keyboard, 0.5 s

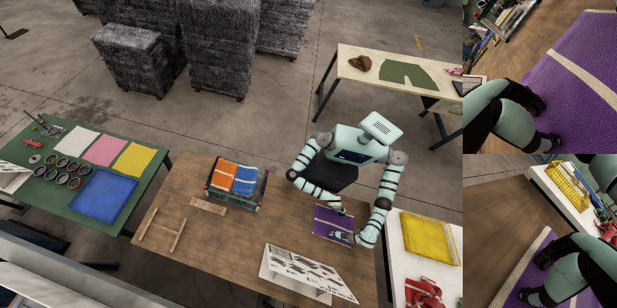R 759 1303 349, 0 100 0, 93 0 -36, 37, tips 12 15 104, 18 64 105, 3 64 105. L 700 1304 192, 0 100 0, 95 0 -31, 37, tips 13 -15 105, 18 -64 105, 3 -64 105. Base. Camera 2125, 2 85 53, 100 -2 0

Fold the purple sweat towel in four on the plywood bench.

R> f3 middle 1 -1 1 L> a1 f4
